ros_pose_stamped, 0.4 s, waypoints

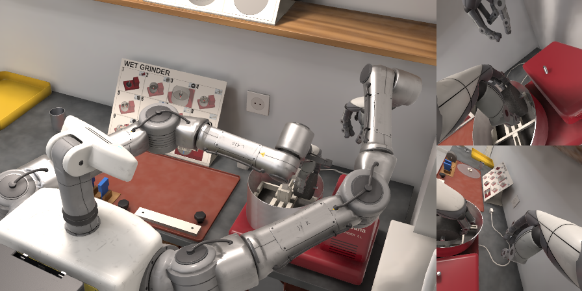R 777 -354 318, 0 0 -100, 53 85 0, 20, tips 16 33 134, 26 69 135, 7 69 135, -11 43 72. L 639 -277 226, 1 1 -100, -100 -2 -1, 66, tips 12 -9 134, 26 -91 135, 7 -92 136, -11 -46 60. Base. Camera -511 -596 1197, 72 37 -59, 46 -89 1
right_pose: {position: {x: 0.7768, y: -0.3544, z: 0.3183}, orientation: {x: -0.274, y: -0.962, z: 0.000, w: 0.000}}
right_gripper: {position: 0.0196}
right_thumb: {thumb_x: 0.0156, thumb_y: 0.0328, thumb_z: 0.1342}
right_index: {index_x: 0.0256, index_y: 0.0685, index_z: 0.1353}
right_middle: {middle_x: 0.0072, middle_y: 0.0687, middle_z: 0.1352}
right_ring: {ring_x: -0.0110, ring_y: 0.0433, ring_z: 0.0716}
left_pose: {position: {x: 0.6391, y: -0.2772, z: 0.2263}, orientation: {x: -0.715, y: 0.699, z: -0.002, w: 0.008}}
left_gripper: {position: 0.0663}
left_thumb: {thumb_x: 0.0117, thumb_y: -0.0089, thumb_z: 0.1341}
left_index: {index_x: 0.0258, index_y: -0.0914, index_z: 0.1355}
left_middle: {middle_x: 0.0073, middle_y: -0.0915, middle_z: 0.1355}
left_ring: {ring_x: -0.0111, ring_y: -0.0464, ring_z: 0.0604}
base: {forward: 0.0000, left: 0.0000, turn_left: 0.000}

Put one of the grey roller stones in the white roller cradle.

right_pose: {position: {x: 0.7759, y: -0.3549, z: 0.3190}, orientation: {x: -0.274, y: -0.962, z: 0.001, w: 0.000}}
right_thumb: {thumb_x: 0.0162, thumb_y: 0.0328, thumb_z: 0.1343}
right_index: {index_x: 0.0256, index_y: 0.0693, index_z: 0.1353}
right_middle: {middle_x: 0.0071, middle_y: 0.0691, middle_z: 0.1352}
left_pose: {position: {x: 0.6394, y: -0.2773, z: 0.2072}, orientation: {x: -0.715, y: 0.699, z: -0.005, w: 0.007}}
left_gripper: {position: 0.0515}
left_thumb: {thumb_x: 0.0127, thumb_y: -0.0459, thumb_z: 0.1271}
left_index: {index_x: 0.0237, index_y: -0.0719, index_z: 0.1336}
left_middle: {middle_x: 0.0069, middle_y: -0.0735, middle_z: 0.1321}
left_ring: {ring_x: -0.0111, ring_y: -0.0461, ring_z: 0.0601}
